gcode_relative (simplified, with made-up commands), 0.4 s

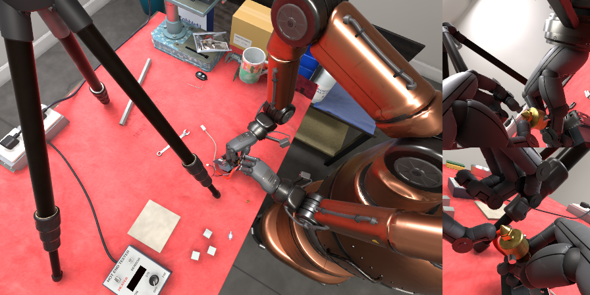R 121 -476 814, 58 19 -79, 61 -74 28, 0, tips 12 45 100, 17 32 101, 4 29 97, -8 37 47. L 118 -455 865, -10 -70 -71, 8 70 -71, 7, tips 15 -26 90, 15 -54 92, 5 -37 62, -8 -34 55. Camera 358 -435 1466, -38 -15 -91, -49 87 6

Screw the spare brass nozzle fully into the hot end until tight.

T1 M100 (index) -0.1 -0.2 -1.1
T2 G91 G1 X0.9 Y1.8 Z-2.5 A14.4 B28.5 C33.6 S7.2
